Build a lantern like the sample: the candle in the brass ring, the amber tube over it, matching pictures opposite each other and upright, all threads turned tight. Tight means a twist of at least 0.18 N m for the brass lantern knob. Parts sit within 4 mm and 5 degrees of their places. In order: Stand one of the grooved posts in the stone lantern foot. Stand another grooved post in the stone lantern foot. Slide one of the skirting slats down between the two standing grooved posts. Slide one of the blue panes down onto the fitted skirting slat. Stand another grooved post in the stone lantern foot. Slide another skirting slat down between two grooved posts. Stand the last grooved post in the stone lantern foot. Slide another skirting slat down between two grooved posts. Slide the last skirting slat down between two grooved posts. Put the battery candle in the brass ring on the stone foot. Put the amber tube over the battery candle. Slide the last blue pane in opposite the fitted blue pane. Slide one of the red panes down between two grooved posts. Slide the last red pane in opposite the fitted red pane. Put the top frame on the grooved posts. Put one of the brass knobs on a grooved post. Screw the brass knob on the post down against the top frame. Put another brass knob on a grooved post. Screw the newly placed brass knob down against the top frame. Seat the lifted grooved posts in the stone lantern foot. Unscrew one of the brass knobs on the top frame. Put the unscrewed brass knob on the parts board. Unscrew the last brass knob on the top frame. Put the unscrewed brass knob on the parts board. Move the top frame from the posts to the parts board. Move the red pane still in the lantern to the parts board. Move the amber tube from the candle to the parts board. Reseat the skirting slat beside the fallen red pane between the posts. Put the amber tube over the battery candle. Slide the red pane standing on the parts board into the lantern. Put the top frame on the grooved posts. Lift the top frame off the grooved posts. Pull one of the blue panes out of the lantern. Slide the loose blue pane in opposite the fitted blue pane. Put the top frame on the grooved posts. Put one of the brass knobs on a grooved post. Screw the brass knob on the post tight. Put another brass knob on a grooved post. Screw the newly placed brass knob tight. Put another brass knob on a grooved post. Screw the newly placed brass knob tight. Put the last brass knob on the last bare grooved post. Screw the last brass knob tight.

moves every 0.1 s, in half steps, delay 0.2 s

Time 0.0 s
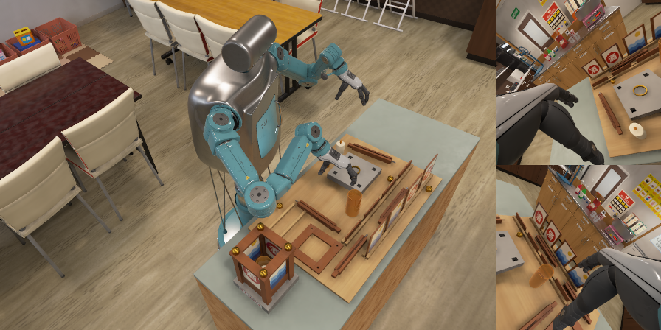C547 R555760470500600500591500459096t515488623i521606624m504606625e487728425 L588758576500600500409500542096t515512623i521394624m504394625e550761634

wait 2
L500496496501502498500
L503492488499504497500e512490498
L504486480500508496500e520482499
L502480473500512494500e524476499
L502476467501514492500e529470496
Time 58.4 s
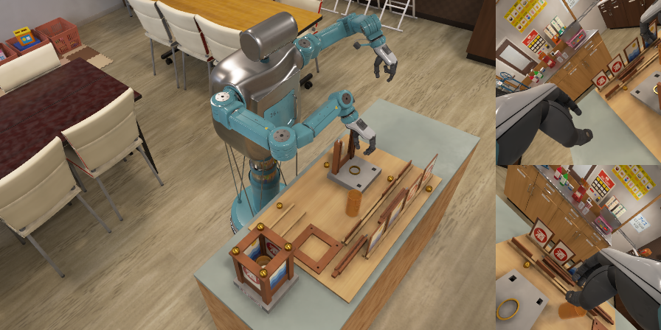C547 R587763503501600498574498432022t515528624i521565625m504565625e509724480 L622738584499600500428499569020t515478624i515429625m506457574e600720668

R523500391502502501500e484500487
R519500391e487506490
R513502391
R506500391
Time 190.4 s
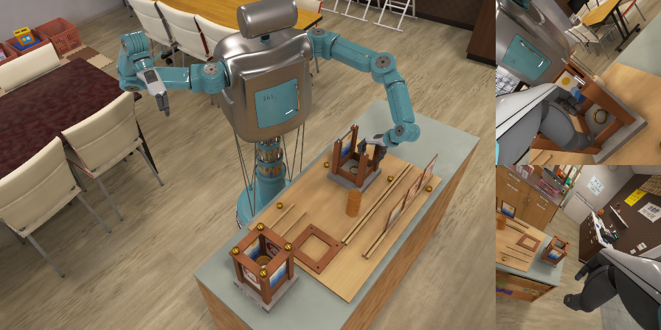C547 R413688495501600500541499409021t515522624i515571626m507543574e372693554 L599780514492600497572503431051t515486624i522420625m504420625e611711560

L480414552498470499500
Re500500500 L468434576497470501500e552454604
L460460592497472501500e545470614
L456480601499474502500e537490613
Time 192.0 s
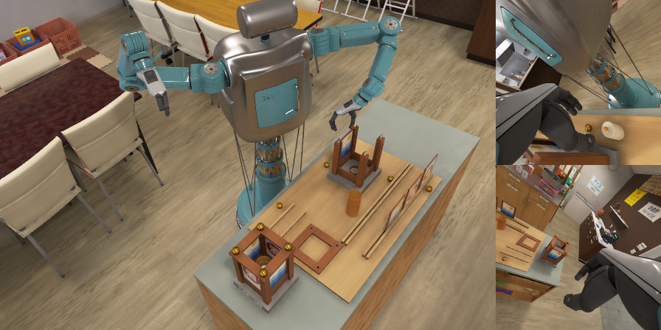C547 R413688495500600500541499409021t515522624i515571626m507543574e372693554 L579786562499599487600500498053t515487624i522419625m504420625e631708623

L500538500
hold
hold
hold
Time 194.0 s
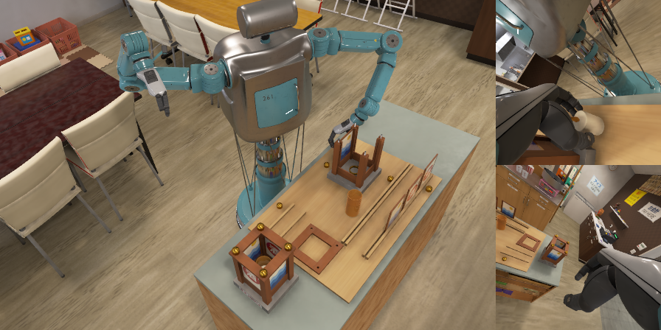C547 R413688495500600500541499409021t515522624i515571626m507543574e372693554 L579810562500599486600500502046t515484624i521423625m504423625e631717613

Lt500497500i500504500m500505500
Lt500497500i500504500m500505500
Lt500497500i500504500m500505500
Lt500499500i499500500m500501500
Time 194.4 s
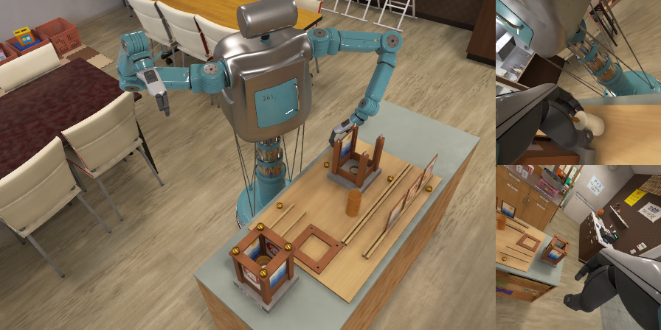C547 R413688495500600500541499409021t515522624i515571626m507543574e372693554 L579810562500599486600500502036t515479624i521428625m504430625e631717613

Lt500495499i499502499
Lt500491499i500504499m500501499
Lt500490499i500506499m500503499
Lt500490498i500507499m500505498
Lt500490498
Li500507499
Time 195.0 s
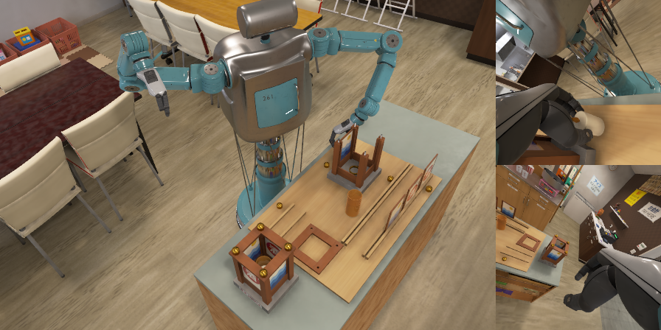C547 R413688495500600500541499409021t515522624i515571626m507543574e372693554 L579810562500599486600500502032t515478624i521430625m504431626e631717613

hold
L500498500
L500482500
L500466500
L500458500
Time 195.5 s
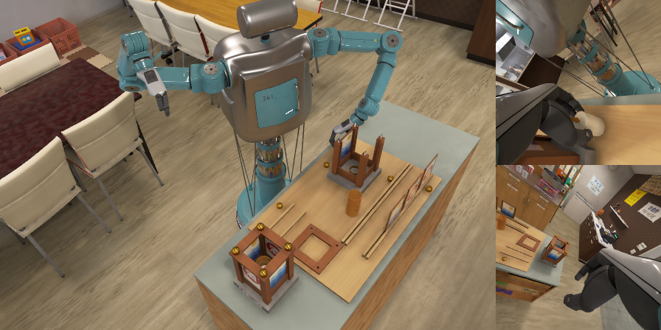C547 R413688495500600500541499409021t515522624i515571626m507543574e372693554 L579810562500599486600500502032t515478624i522431626m504432625e631717613

L500462500
L500478500
L500492500
hold
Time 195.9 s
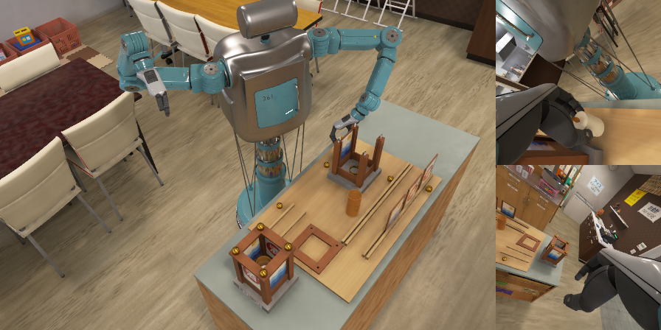C547 R413688495500600500541499409021t515522624i515571626m507543574e372693554 L579802562500599486600500502032t515478624i522431626m504432625e631714618

hold
hold
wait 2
L500466500500496500500
L500428500503492499500
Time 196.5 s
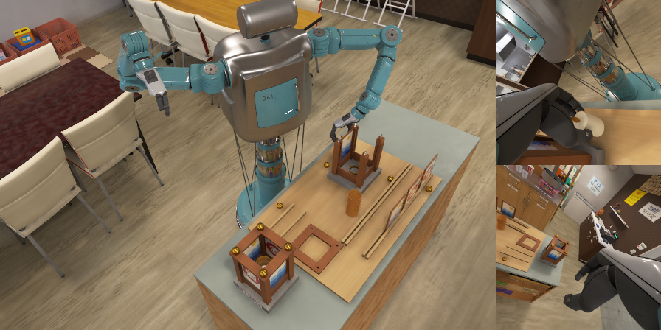C547 R413688495500600500541499409021t515522624i515571626m507543574e372693554 L579801562500599486600500502032t515478624i522431626m504432625e631714618

L498404499503490499500
L498396499502488501500
L500392500502488501500t501489498i499507498m500504499
L498390499500488500500
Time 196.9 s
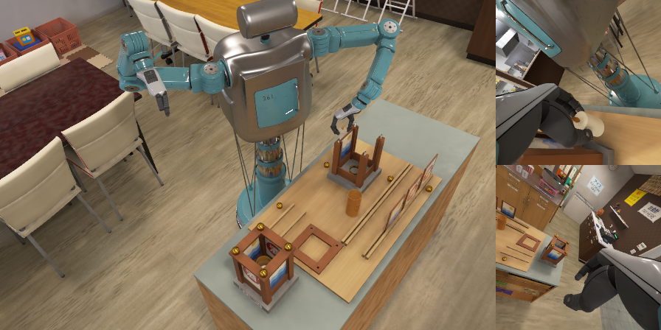C547 R413688495500600500541499409021t515522624i515571626m507543574e372693554 L579785562502599487600499508032t515478624i522431626m504432625e630711625

L496390499500488500500
L496390500502488501500
L496392500502488501500
L494398493502488501500
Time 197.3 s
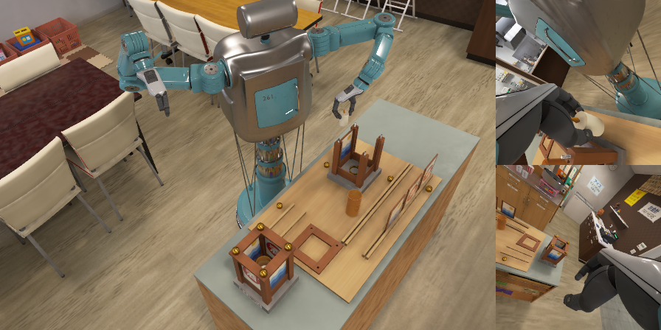C547 R413688495500600500541499409021t515522624i515571626m507543574e372693554 L579762562503599488598499517032t515478624i521431625m504432625e628708633

L498430461502488501500
L507466423502486501500
Re500500500 L519492402502486501500e515472413
L528502395502488501500
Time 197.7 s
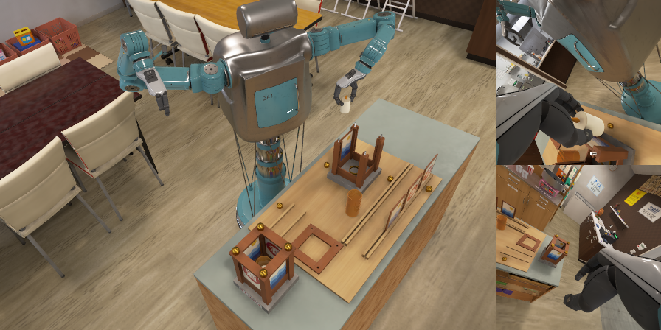C547 R413688495500600499541499409021t515522624i515571626m507543574e372693554 L579744557504599489597499526032t515478624i521431625m504432625e629704631

L534514397500488500500
L531532405500486500500
L526560422500484500500
L521586442500484500500e499516459
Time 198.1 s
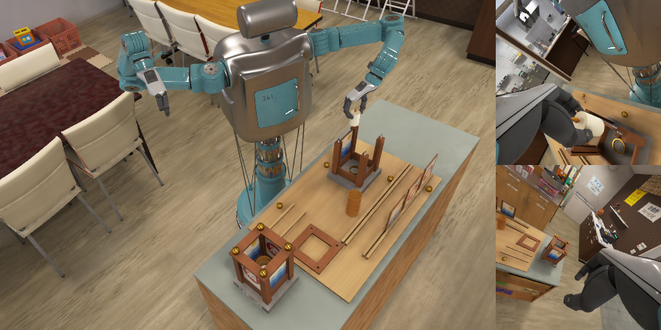C547 R413688495500600500541499409021t515522624i515571626m507543574e372693554 L584746535505600492594499535032t515478624i521431625m504432625e631700613

L512602468500486500500e500522478
L505608487498486499500e500530489
L501612496498488499500e499534487
L500612500501490498500
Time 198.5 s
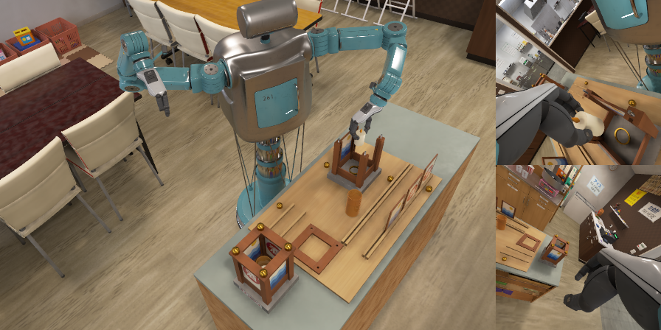C547 R413688495500600500541499409021t515522624i515571626m507543574e372693554 L588761525505600493590499544032t515478624i521431625m504432625e631703603

L499604502501492498500
L499594502
L501584503500498500500
L500570500
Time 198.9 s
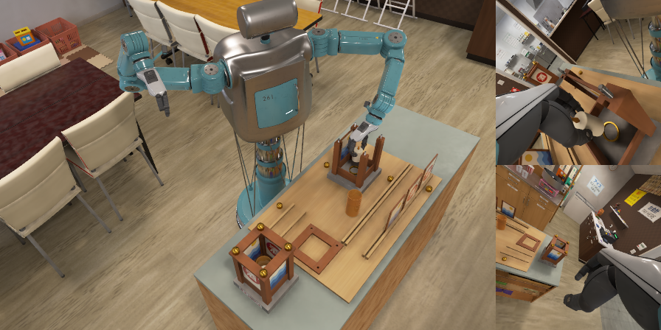C547 R413688495500600500541499409021t515522624i515571626m507543574e372693554 L588787524506600494586498551032t515478624i521431625m504432625e631710600

L500540500
L500514500498500499500
hold
hold
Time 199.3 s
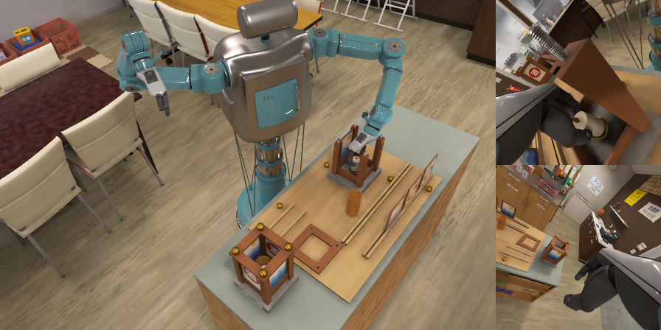C547 R413688495500600500541499409021t515522624i515571626m507543574e372693554 L588799524506600494585498552032t515478624i521431625m504432625e629717596

hold
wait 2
L500496504496500500500
L502494507493500502500
L502498507
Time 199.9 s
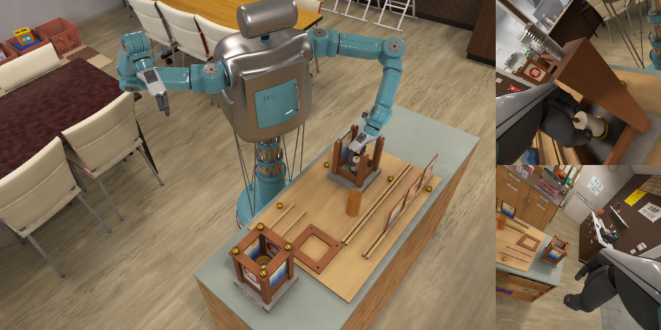C547 R413688495500600500541499409021t515522624i515571626m507543574e372693554 L588799525506600493585498552032t515478624i521431625m504432625e630717597

L501502503
L500504500
hold
hold
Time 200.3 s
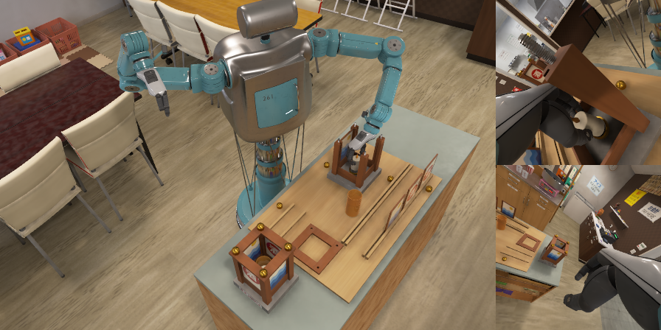C547 R413688495500600500541499409021t515522624i515571626m507543574e372693554 L588798525506599490585500552032t515478624i521431625m504432625e630717599

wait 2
L500502500
L500504500
L500506500
L500508500
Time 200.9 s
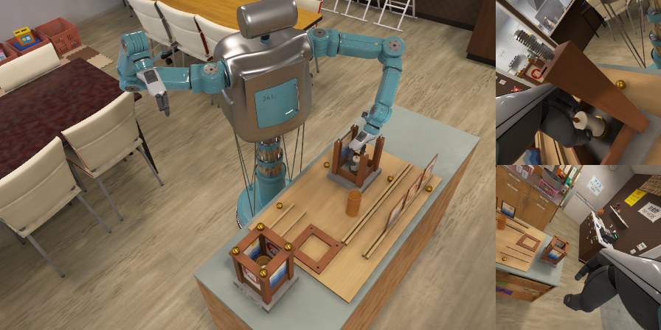C547 R413688495500600500541499409021t515522624i515571626m507543574e372693554 L588799525506599490585500552032t515478624i521431625m504432625e630717599

L500508500e500496496
hold
hold
hold
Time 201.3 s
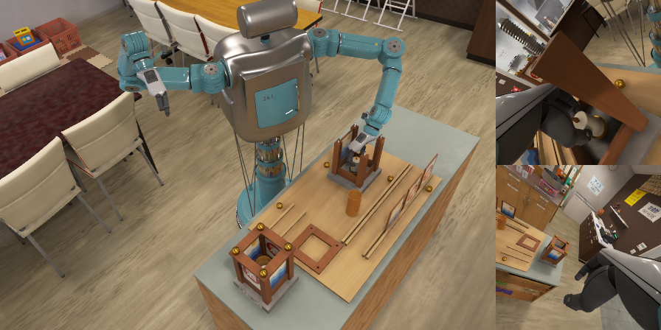C547 R413688495500600500541499409021t515522624i515571626m507543574e372693554 L588800525506599490585500552032t515478624i521431625m504432625e630718598

hold
L500504500
L500508500
L499508502
L501506503500500500500
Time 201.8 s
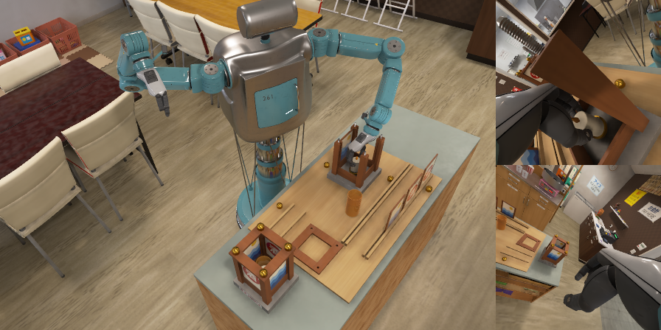C547 R413688495500600500541499409021t515522624i515571626m507543574e372693554 L588801525506599490585500552032t515478624i521431625m504432625e630717598

hold
hold
Lt500492499i500505499m501503500
Lt500497500i500502500m500501500
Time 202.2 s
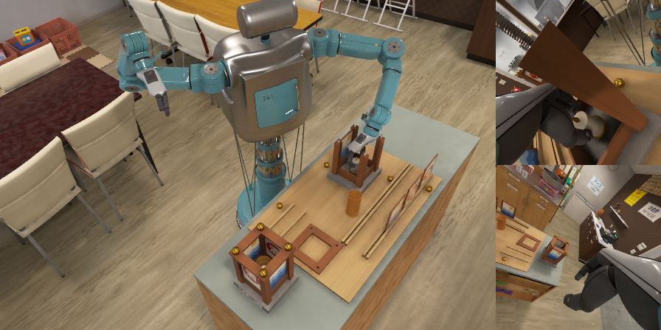C547 R413688495500600500541499409021t515522624i515571626m507543574e372693554 L588802525505599490585501552032t515478624i521431625m504432625e630718598

Lt500501500i500499500m500499500
Lt500501500i500499500
Lt500502500i500498500m500498500
Lt500502500i500498500m500497500
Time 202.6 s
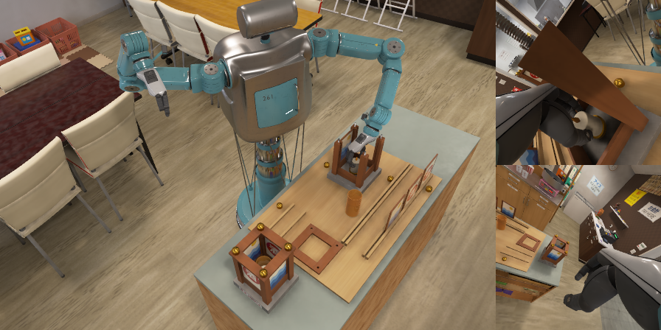C547 R413688495500600500541499409021t515522624i515571626m507543574e372693554 L588802525505599490585501552034t515479625i521429625m504431626e630718598

Lt500505500i500495500m500493500
Lt500504500i500495500m500493500
hold
hold
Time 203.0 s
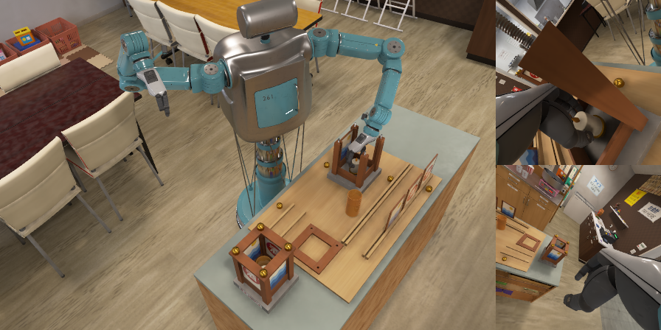C547 R413688495500600500541499409021t515522624i515571626m507543574e372693554 L588802526506599490585500552042t515482625i521426625m504426626e630718598

hold
hold
L500468500
L499436497t500501500i500498500m501499500
L497414490500496500500t500507500i500493500m501493500
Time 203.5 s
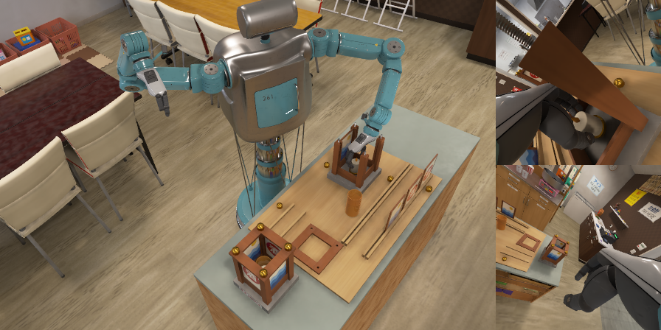C547 R413688495500600500541499409021t515522624i515571626m507543574e372693554 L588801526506599490585500552046t515484625i521423625m504422626e630718598

L496406483502492501500t500512500i500488500m500488500
L495400474503490503500e501458496
L493398467503488503500e499456487
L490400460503488503500e496460477
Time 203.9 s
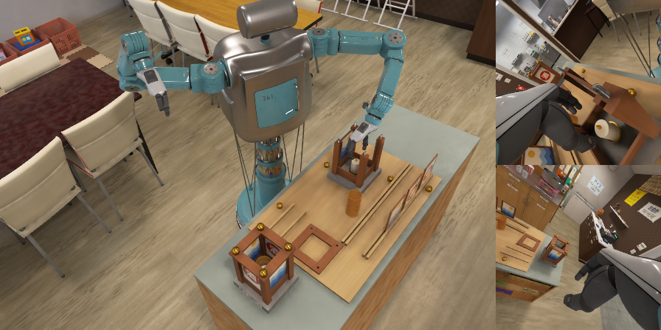C547 R413688495500600500541499409021t515522624i515571626m507543574e372693554 L588782523506599491583500555063t515492625i521414626m504414626e631711601

L487406450503486503500e492464465
L485422434503484503500e486464447
L481440417504484501500
L477470405504486501500
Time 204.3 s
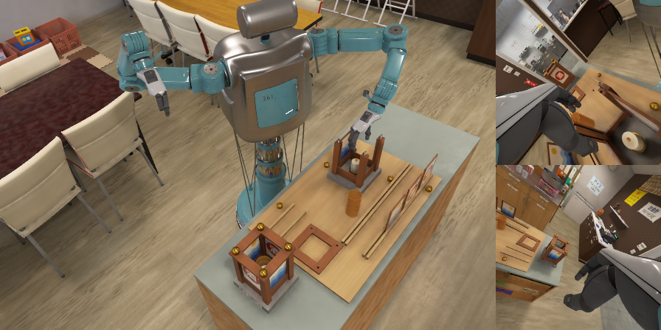C547 R413688495500600500541499409021t515522624i515571626m507543574e372693554 L586762514504600494577501563070t515496625i521411626m504411626e630703597

L476498398503486503500
L479528401503486503500
L481552411501486503500
L485578430501486503500e460536433
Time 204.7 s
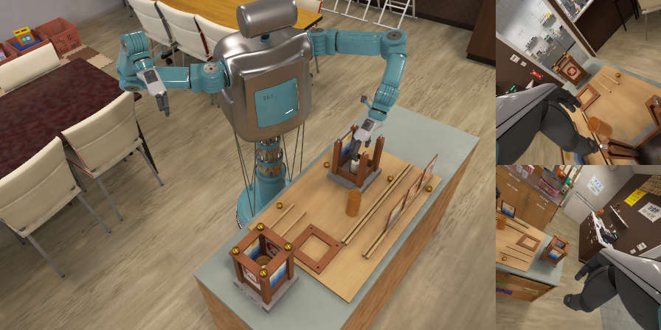C547 R413688495500600500541499409021t515522624i515571626m507543574e372693554 L581757493502600497570500571071t515496625i521411626m504411626e624699579

L489594446501486503500e464540449
L492598460502488501500
L495594470500490500500
L498584484500494500500
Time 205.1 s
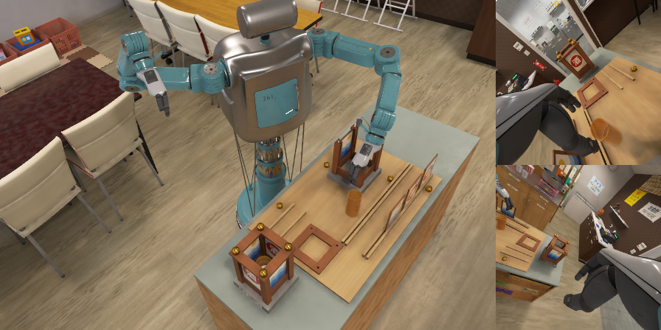C547 R413688495500600500541499409021t515522624i515571626m507543574e372693554 L578771480500600500563500577071t515496625i521411626m504410626e615706564

L499568491
L501540496
hold
hold
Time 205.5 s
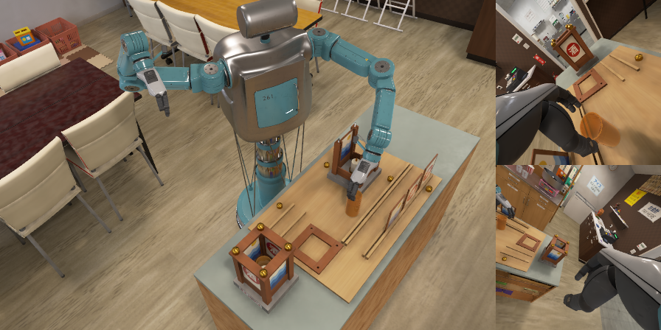C547 R413688495500600500541499409021t515522624i515571626m507543574e372693554 L577789476500600501560499580071t515496625i521411626m504410626e610717559

hold
hold
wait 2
L500518500500498500500
L500536500
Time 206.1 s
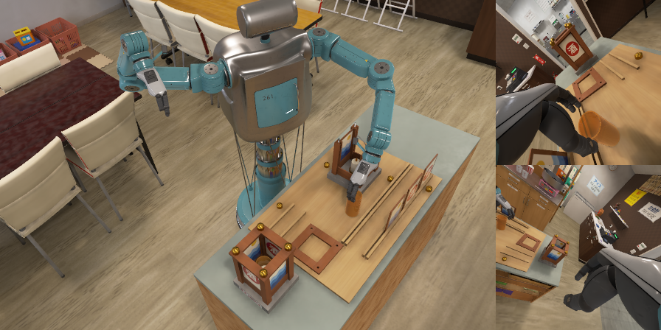C547 R413688495500600500541499409021t515522624i515571626m507543574e372693554 L577790476500600500560500580071t515496625i521411626m504410626e609718559

L499542502
L497536501
L498522499
L500510500
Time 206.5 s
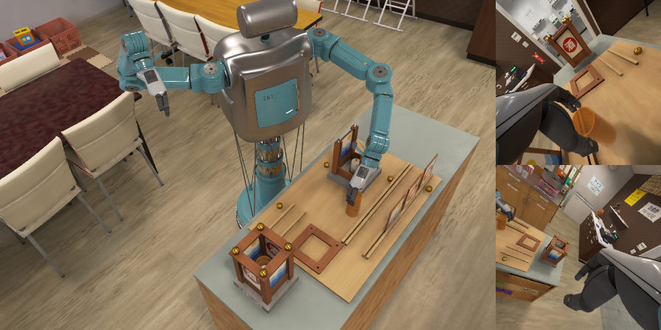C547 R413688495500600500541499409021t515522624i515571626m507543574e372693554 L577797476500600500559500581071t515496625i521411626m504410626e608721559

hold
L500500500t500498500i500502500m500503500
Lt500496500i500505500m500505500
Lt500496500
Lt500496500i500505500m500505500
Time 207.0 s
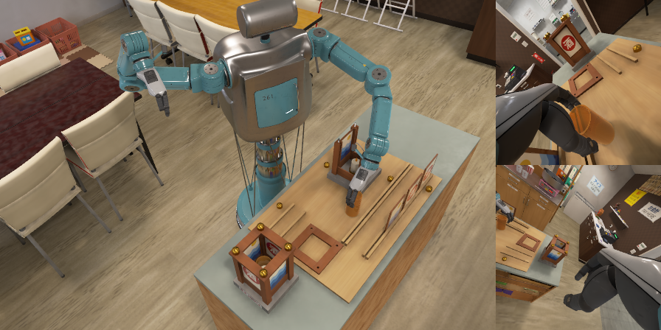C547 R413688495500600500541499409021t515522624i515571626m507543574e372693554 L577799476500600500559500581070t515496625i521411625m504411626e607724558

Lt500496500i500505500m500505500
Lt500496500i500505500m500505500
Lt500496500i500505500m500506500
Lt500496500i500505500m500506500
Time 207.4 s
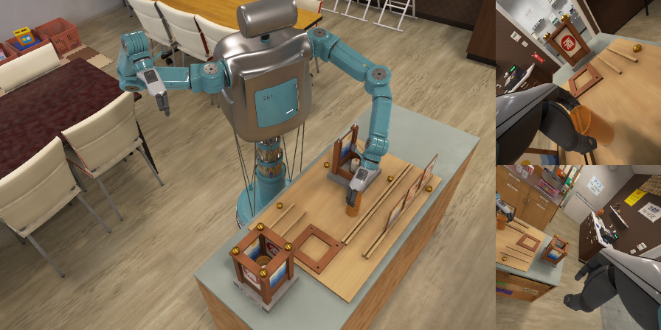C547 R413688495500600500541499409021t515522624i515571626m507543574e372693554 L577799476500600500559500581059t515491625i521417625m504417626e607723558

Lt500496500i500505500m500506500
Lt501500500i500501500m500501500
Lt500495500i500502500m500501499
Lt500492499i500503499m500501499
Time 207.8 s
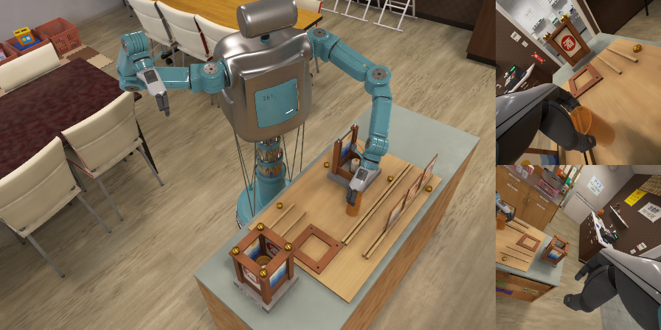C547 R413688495500600500541499409021t515522624i515571626m507543574e372693554 L577799476500600500559500581051t515489625i521422626m504423626e607723558

hold
Li500505499m500504499
hold
hold
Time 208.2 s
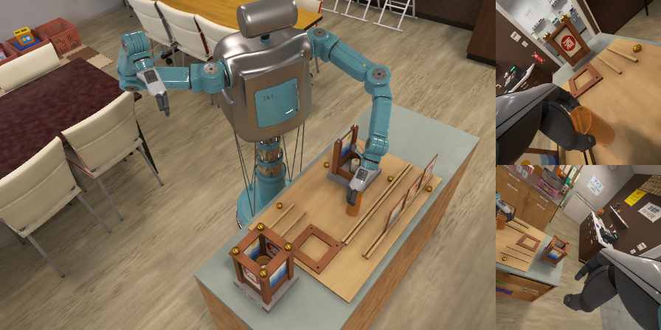C547 R413688495500600500541499409021t515522624i515571626m507543574e372693554 L577799476500600500559500581051t515488624i522422625m504423625e607723558

L500480500t500493500e506482500
L500464500e510470502
L500456500e512470503
L500462500e509476504
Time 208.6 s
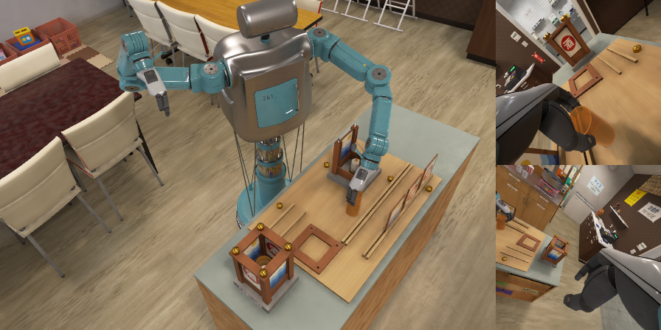C547 R413688495500600500541499409021t515522624i515571626m507543574e372693554 L576798476500600500559500581050t515488624i522423625m504423625e608722558

L500478500e505486504
L500492500e501494503
hold
hold
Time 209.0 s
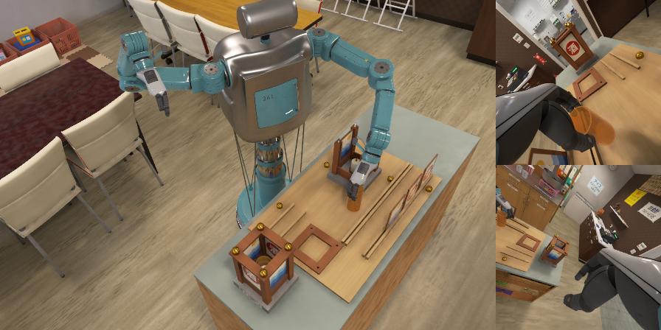C547 R413688495500600500541499409021t515522624i515571626m507543574e372693554 L577790476500600500559500581050t515488625i522423625m504423625e610717559

hold
hold
hold
L502464505500502500500
